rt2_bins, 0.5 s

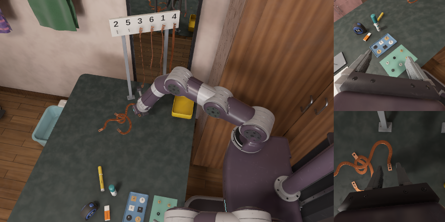R 544 -453 52, 23 -36 -90, -84 -55 0, 38. L 351 95 132, 64 -43 -64, -73 -61 -32, 94. Camera 377 301 1181, 1 -56 -83, -100 -9 4

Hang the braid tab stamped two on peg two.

0 134 123 105 128 128 128 195 128 128 128 128 128 128 0
